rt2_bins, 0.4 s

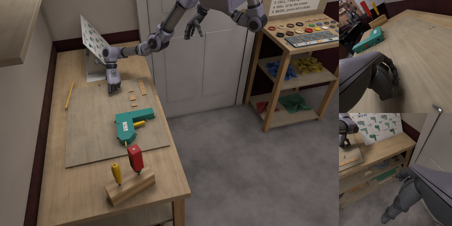R 222 -64 1049, -37 43 -82, 92 6 -39, 96, tips 15 -12 123, 26 105 124, 5 106 125, -16 106 122, -40 102 103. L 433 486 873, 15 13 -98, 84 -55 6, 0, tips 16 -36 108, 21 -54 109, 5 -44 69, -12 -41 61, -27 -38 55. Base. Camera -633 1236 1846, 47 -56 -68, -79 -61 -4

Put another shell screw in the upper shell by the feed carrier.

0 128 128 128 128 128 128 0 128 128 128 128 128 128 128 128 128 128 128 128 128 128 128 128 128 139 128 128 128 255 128 128 128 128 128 128 128 128 128 128 128 128 128 128 128 128 128 128
